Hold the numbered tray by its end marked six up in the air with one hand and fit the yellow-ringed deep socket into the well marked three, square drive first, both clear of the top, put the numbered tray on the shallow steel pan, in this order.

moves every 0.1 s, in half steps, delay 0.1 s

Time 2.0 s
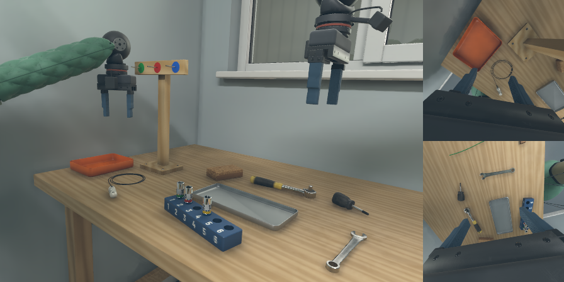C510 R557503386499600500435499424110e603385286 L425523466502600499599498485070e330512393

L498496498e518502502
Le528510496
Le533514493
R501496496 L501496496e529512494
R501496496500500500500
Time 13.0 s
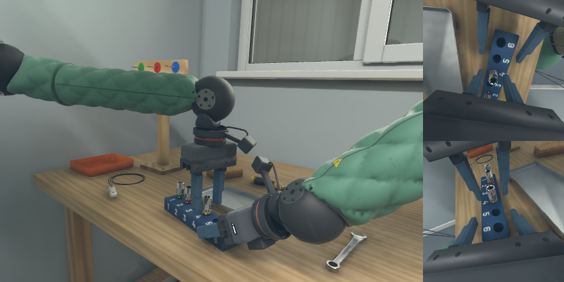C510 R505564372445550567577500564073e606443288 L500558380500600500423500436043e377491407

R491506505500500500460 L498500498500500500460
R496498501500500498460 L498496498500500500476
R498498498500500498490
R498498498500500500490
R498498498500500500490
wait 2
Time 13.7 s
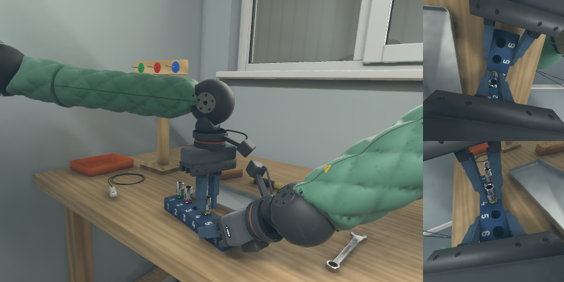C510 R503566373445550567577500564050e605448288 L500559380500600500422500437017e377492407

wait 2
R496498499 L500492498
L500486498
L498474498
L498466498
R496494499 L498458498
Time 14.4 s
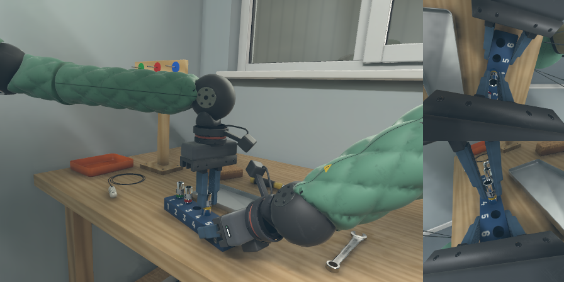C510 R503566373445550567577500564050e605448288 L500556380500600500422500437017e377491407

R496490499 L498452498
R496478499 L498444498
R496466499 L498440498
R496454499 L493442505
R496450499 L485450510
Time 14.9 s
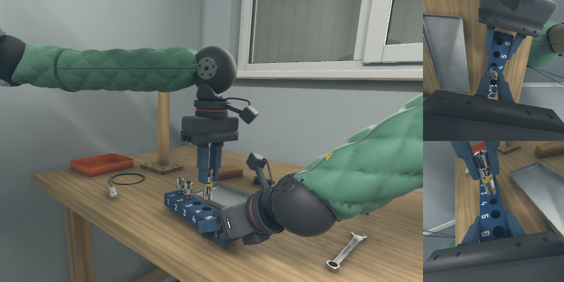C510 R503562373445551566577500563050e606445288 L500542380500600500422500437017e378486410

R494450499504500501500 L479470521
R496458501 L474488528
R496470501 L477496523
R496482501 L486496514
R496490499 L493498505
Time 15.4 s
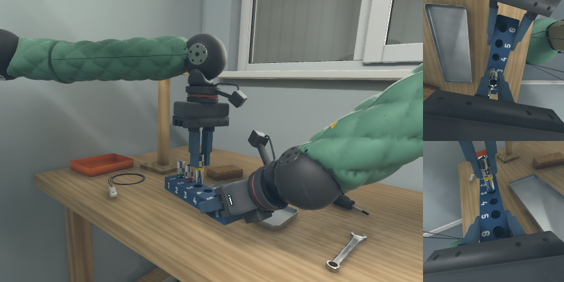C510 R503553373445551567577500564050e607436288 L495537386500600500422500437017e372483413

hold
hold
hold
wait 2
R494494499
R494494499
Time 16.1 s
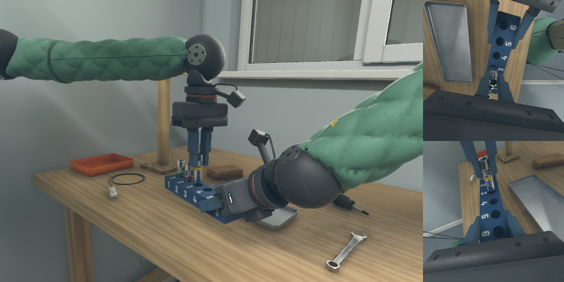C510 R503553373445551567577500564050e607435288 L495538387500600500422500437017e371482413

R494494499
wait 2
L498500498
L498502498502498498500
L498502498
L498502498
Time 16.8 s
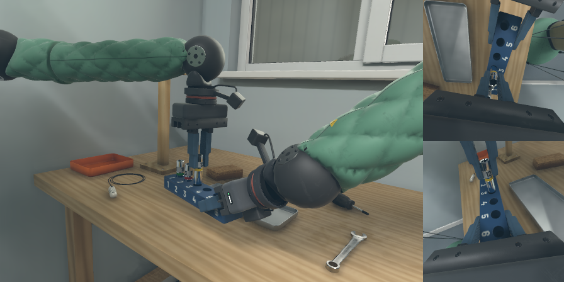C510 R503553373445551567577500564050e607436288 L495538386500600500423500436017e371483413

L498504498
L498506498
L498506498
L498504498
hold
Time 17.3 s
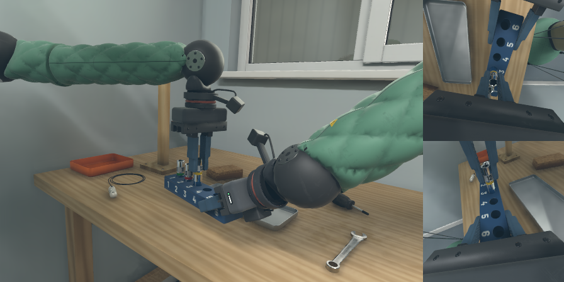C510 R503553373445551567577500563050e607436288 L495540387500600500423500436017e371484413

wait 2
L498500498
L498506498
L498514498
L498516498
L497514496
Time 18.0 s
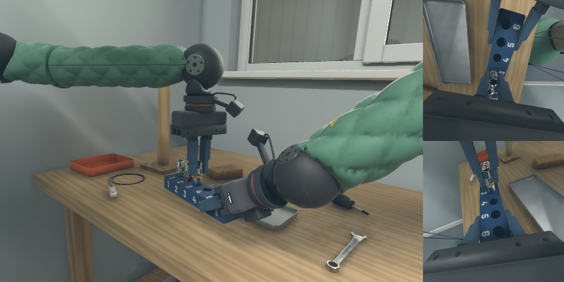C510 R503553373445551567577500563050e607436288 L495543387501600500423501436017e371485412

L497510496
hold
hold
hold
L500498498500500500521
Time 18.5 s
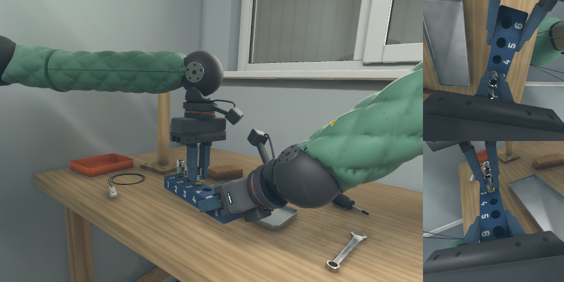C510 R503553373445551567577500564050e607436288 L495545386501600500423501436017e371486412

hold
L498496498
R494494499505500503500
hold
R496494499502500502500
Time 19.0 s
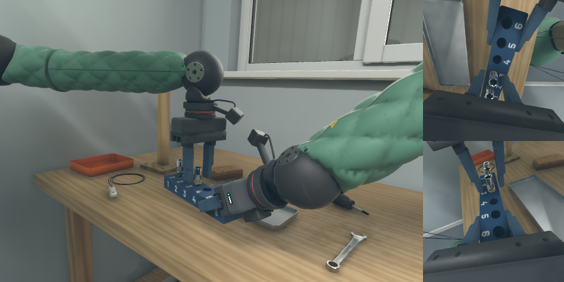C510 R503553373445550567577500563050e607436288 L495545386500600500423500436038e371486412

L498492498
L498480498
L498460498
L497440496
L494434487
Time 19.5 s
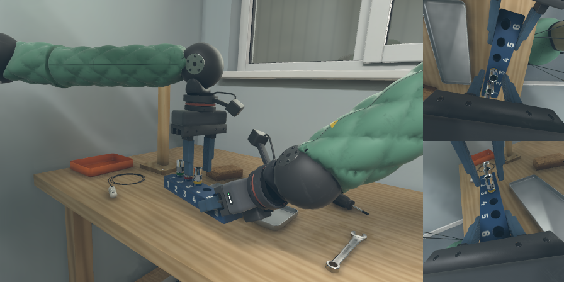C510 R503553373445550567577500564050e607436288 L495540387500600500423500436038e371485412

R496494501 L488440473
R503494506 L482452458
R510494513502498502500 L476460445
R522494525502496502500 L476470445
R533494536502494502500 L482480458
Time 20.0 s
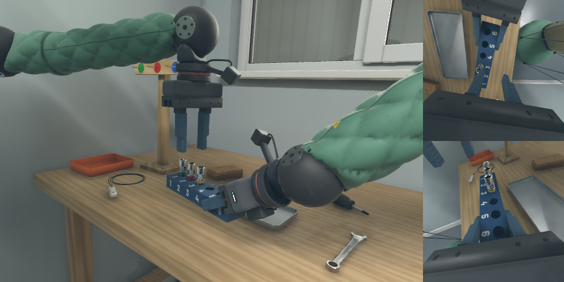C510 R505553375444550566576500565050e607435288 L491527377501600500423501436038e370481414

R542494545504494501500 L489488477
R547494550504492501500 L494494489
R547494550502492502500
R547494550502494500500
R547494550502494500500
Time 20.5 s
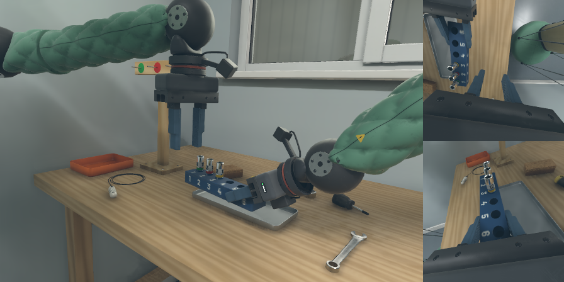C510 R518553388439550562571500570050e608433289 L489525373500600500423500436038e370481414

R547494548502494502500
R544494542503494504500
R535498534502494502500
R523506523502496502500
R514516514
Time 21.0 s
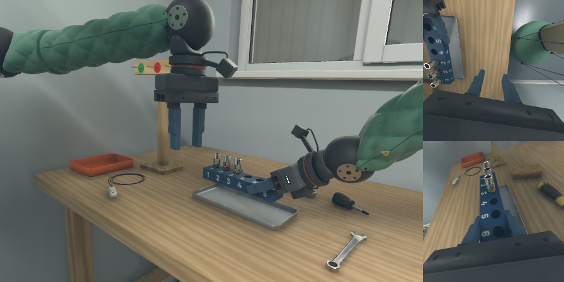C510 R529553400436550558567500574050e607434291 L489525373500600500423500436038e370481414

R505520505
R500516500
R497508496
R497500496
R498496498502498502500
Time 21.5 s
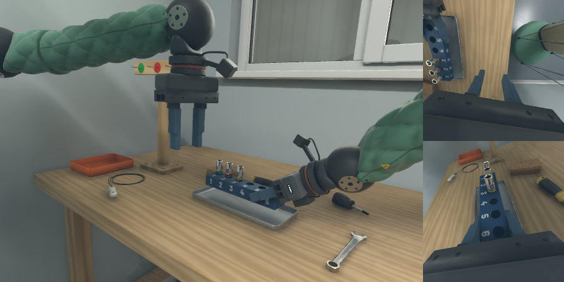C510 R531559401435550558567500574050e607439292 L489525373500600500423500436038e370481414

hold
hold
hold
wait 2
R501494496
hold
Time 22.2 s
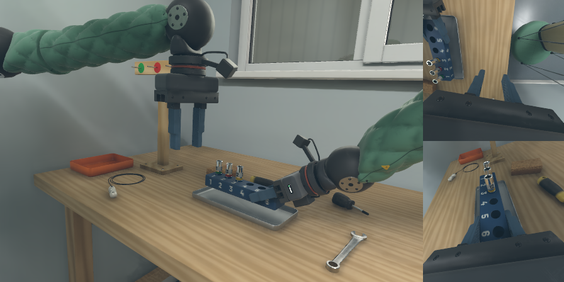C510 R531559401435550557566500575050e607439292 L489525373500600500423500436038e370481414

hold
hold
R498496498
R498500498
R498508498
R497514496
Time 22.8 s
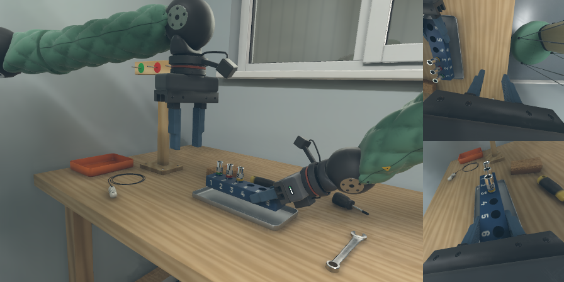C510 R531559401435550557566500575050e607439292 L489525373500600500423500436038e370481414

R497516496
R497516496
R498510498
R500504498502500500500
hold
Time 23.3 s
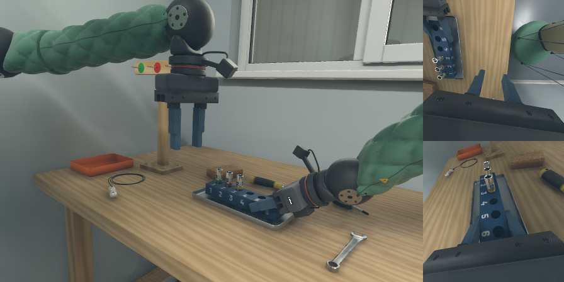C510 R531565401435550557566500575050e606443293 L489525373500600500423500436038e370481414

R498496498
hold
hold
R498494498500500500517
hold
hold
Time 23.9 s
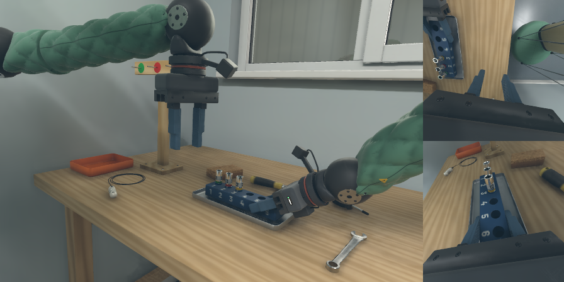C510 R531565401436551557566500575050e606443293 L489525373500600500423500436038e370481414

hold
R499496496
R503488494
R509476489
R516456482
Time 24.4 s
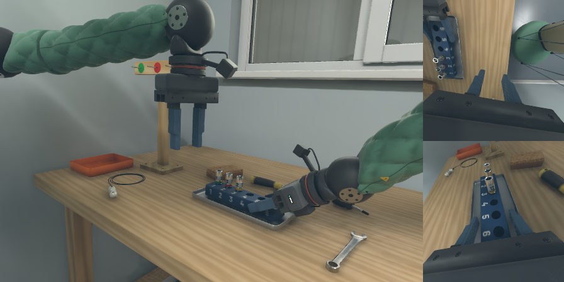C510 R532563400435551557566500575067e607441293 L489525373500600500423500436038e370481414

R521440475
R526434472
R530434470
R534434465
R534436465
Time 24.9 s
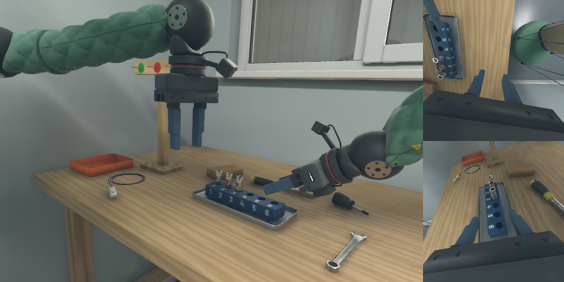C510 R539549394436551557566500575067e608426289 L489525373500600500423500436038e370481414

R526448472
R516466482
hold
hold
R498496498
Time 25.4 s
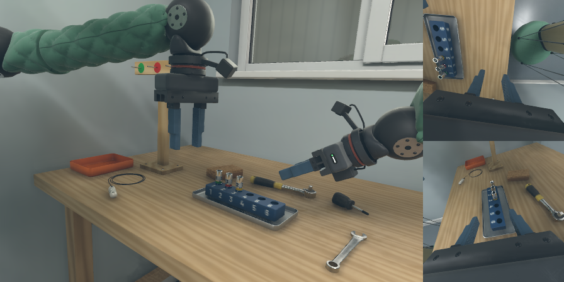C510 R544540389435551557566500575067e608412285 L489525373500600500423500436038e370481414

hold
R497496496
hold
hold
hold
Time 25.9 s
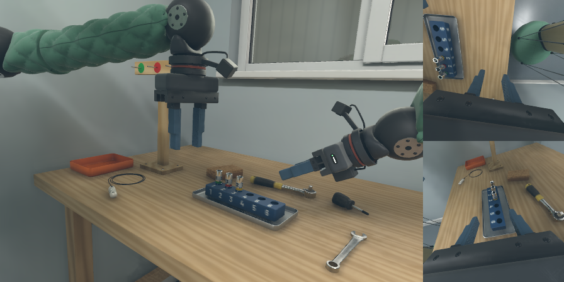C510 R544540389435551557566500575067e608412285 L489525373500600500423500436038e370481414

hold
hold
hold
hold
hold
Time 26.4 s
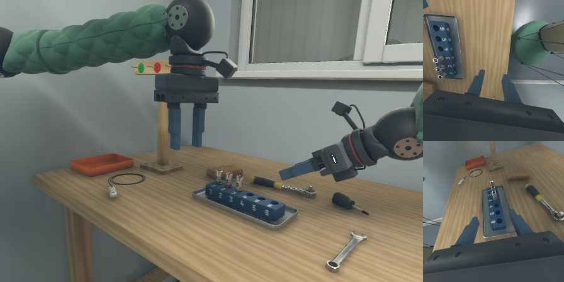C510 R544540389435551557566500575067e608412285 L489525373500600500423500436038e370481414

done
